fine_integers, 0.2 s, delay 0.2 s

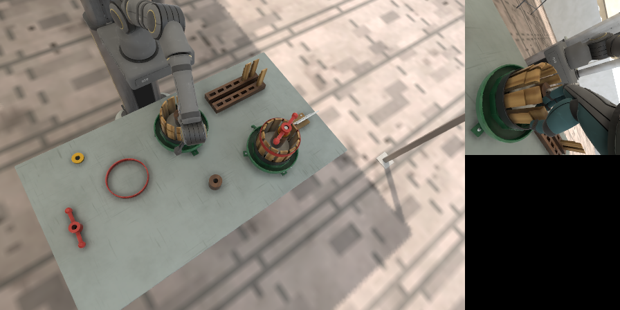R 459 -7 924, 1 31 -95, -100 2 0, 18, tips 12 24 105, 20 54 106, 6 55 106. Base. Camera 856 -231 1775, -25 32 -92, 56 82 13
45860,-679,92389,-20287,20645,3227,1764,1219,2417,10472,1983,5427,10560,571,5455,10570,0,0,0

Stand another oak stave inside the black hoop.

46123,3411,96992,-24484,16281,2877,2290,1308,2120,10473,1986,5672,10557,572,5701,10565,-1,15,0
